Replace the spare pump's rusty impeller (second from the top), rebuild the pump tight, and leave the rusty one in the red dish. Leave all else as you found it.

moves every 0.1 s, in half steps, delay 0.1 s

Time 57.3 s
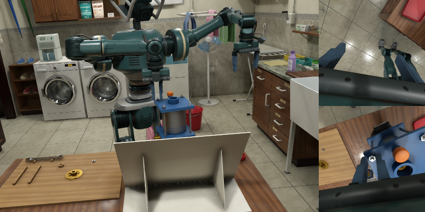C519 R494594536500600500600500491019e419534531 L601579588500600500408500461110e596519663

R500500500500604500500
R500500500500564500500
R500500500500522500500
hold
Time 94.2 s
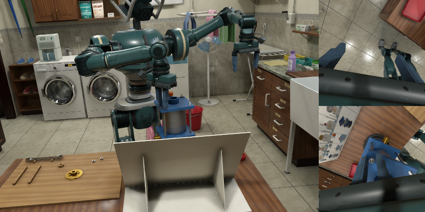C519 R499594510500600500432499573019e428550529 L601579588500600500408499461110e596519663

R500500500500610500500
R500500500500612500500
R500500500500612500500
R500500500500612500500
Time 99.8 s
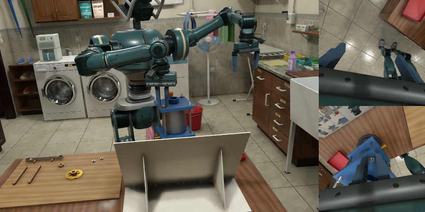C519 R499593510500600500404500529019e428550529 L601579588500600500408500461110e596519663

R500504500500612500500
R500502500500610500500
R500500500500610500500
R500500500500612500500
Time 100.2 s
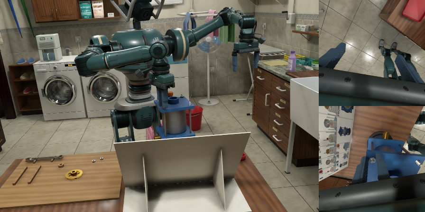C519 R499594510500600500458500591019e428550529 L601579588500600500408499461110e596519663

R500500500501610501500
R500500500503610500500
R500500500500612500500
R500500500500612500500
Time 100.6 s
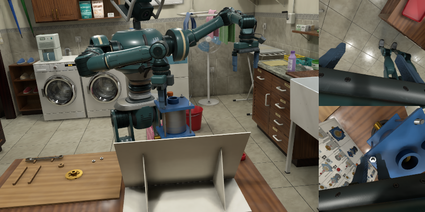C519 R499594510500600501539499592019e428551529 L601579588500600500408499461110e596519663

R500500500500604500500
R499502499500566500500
hold
R500500500
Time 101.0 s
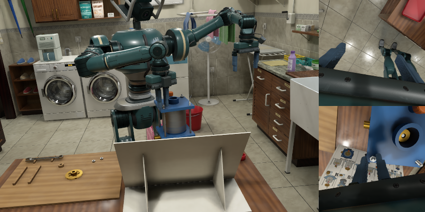C519 R499594510501600500584500554019e427551529 L601579588500600500408499461110e596519663

hold
R500500500500496500481
R500500500500476500500
R500500500500450500500
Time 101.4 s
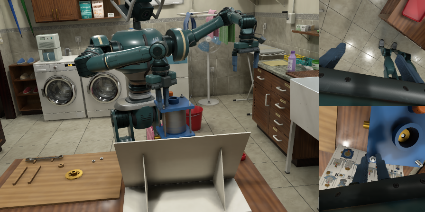C519 R500594511501600500582499557014e427551529 L601579588500600500408499461110e596519663

R497500497500426500500
R497500497499406501500
R497500497499398501500
R497500497499396499500
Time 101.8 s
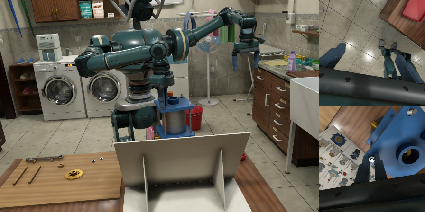C519 R500594511500600500537500593012e428551529 L601579588500600500408499461110e596519663

R497498497499398499500
R497496497499398501500
R497496497499398501500
R497496497499396499500
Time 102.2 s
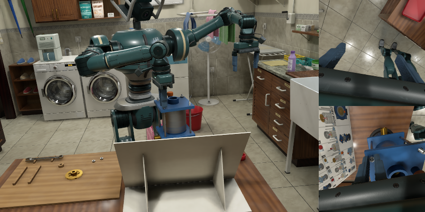C519 R500593511500600500462500593012e428550529 L601579588500600500408499461110e596519663

R496496499499396499500
R497494497499398501500
R497494497499398501500
R497496497500404500500
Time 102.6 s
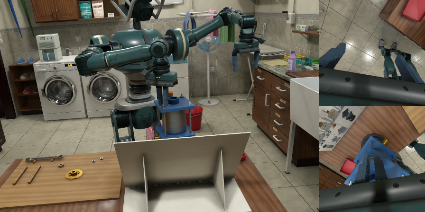C519 R500593511500600500408500540012e428550529 L601579588499600500408499461110e596519663

R497496497500438500500
hold
hold
hold
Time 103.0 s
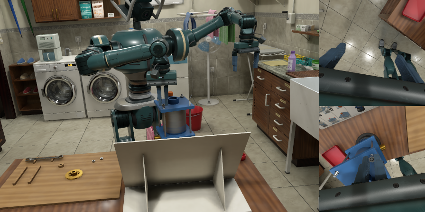C519 R500592511500600501400500504012e428549529 L601579588500600500408499461110e596519663

R496488499
R496476499497502500500
R487466501497510500500
R477466511500518500500
